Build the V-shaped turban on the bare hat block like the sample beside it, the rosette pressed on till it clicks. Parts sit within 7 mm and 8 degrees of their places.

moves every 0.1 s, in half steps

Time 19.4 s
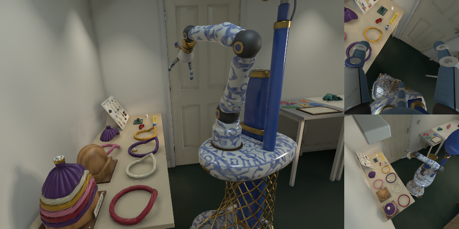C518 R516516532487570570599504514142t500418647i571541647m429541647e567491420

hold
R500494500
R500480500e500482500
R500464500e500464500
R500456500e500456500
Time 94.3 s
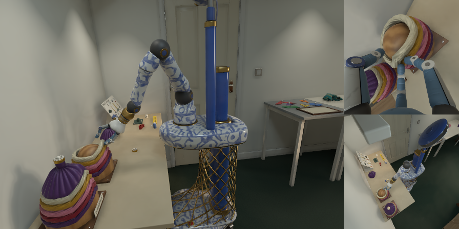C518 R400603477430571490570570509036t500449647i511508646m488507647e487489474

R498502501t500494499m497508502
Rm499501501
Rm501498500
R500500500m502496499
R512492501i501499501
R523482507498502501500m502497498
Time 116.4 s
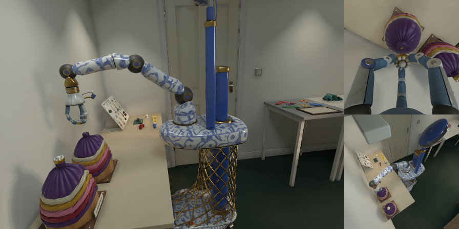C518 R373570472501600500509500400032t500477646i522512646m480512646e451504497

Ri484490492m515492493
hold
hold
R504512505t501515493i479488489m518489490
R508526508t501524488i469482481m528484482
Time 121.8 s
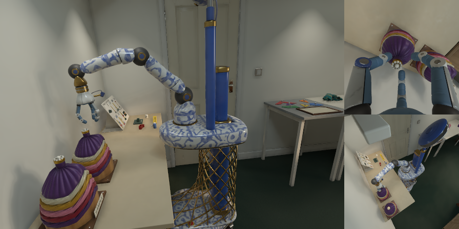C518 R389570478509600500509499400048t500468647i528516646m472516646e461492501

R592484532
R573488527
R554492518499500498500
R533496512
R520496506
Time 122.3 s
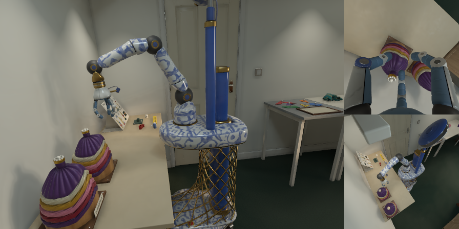C518 R407567484509600499509498400048t500468647i528516646m472516646e477480507

R511498504
hold
hold
hold
hold
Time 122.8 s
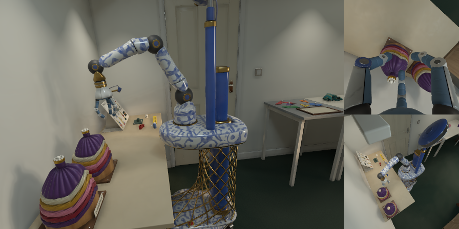C518 R408567484510600499509498400048t500468647i528516646m472516646e478480507

hold
hold
hold
hold
hold
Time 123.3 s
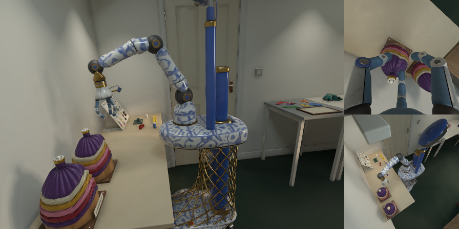C518 R408567484510600499509498400048t500468647i528516646m472516646e478480507

hold
hold
hold
hold
hold
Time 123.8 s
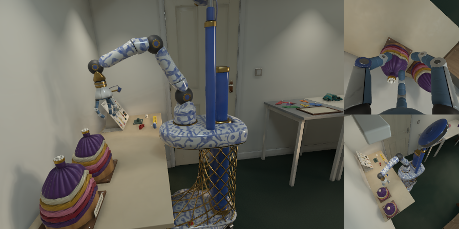C518 R408567484510600499509498400048t500468647i528516646m472516646e478480507

done
